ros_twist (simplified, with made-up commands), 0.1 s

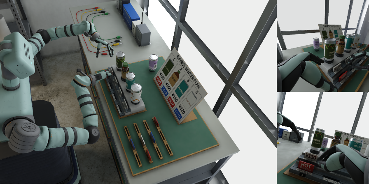R 547 142 75, 43 52 -74, 90 -16 40, 6, tips 14 41 102, 18 60 107, 3 59 105. L 579 273 115, -18 -69 -71, -97 26 0, 74, tips 13 5 105, 18 -80 107, 4 -84 106. Base. Camera 357 -796 1089, 25 58 -78, 93 -35 4

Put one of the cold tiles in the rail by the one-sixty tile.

right_twist: {linear: {x: -0.015, y: -0.229, z: 0.050}, angular: {x: -0.03, y: 0.07, z: -0.12}}
right_gripper: {position: 0.006}
right_thumb: {thumb_x: 0.000, thumb_y: 0.000, thumb_z: 0.000}
right_index: {index_x: 0.000, index_y: 0.000, index_z: 0.000}
right_middle: {middle_x: 0.000, middle_y: 0.000, middle_z: 0.000}
left_twist: {linear: {x: 0.001, y: -0.004, z: 0.001}, angular: {x: 0.00, y: 0.00, z: 0.00}}
left_gripper: {position: 0.075}
left_thumb: {thumb_x: 0.000, thumb_y: 0.000, thumb_z: 0.000}
left_index: {index_x: 0.000, index_y: 0.000, index_z: 0.000}
left_middle: {middle_x: 0.000, middle_y: 0.000, middle_z: 0.000}
cmd_vel: {linear: {x: 0.000, y: 0.000}, angular: {z: 0.00}}
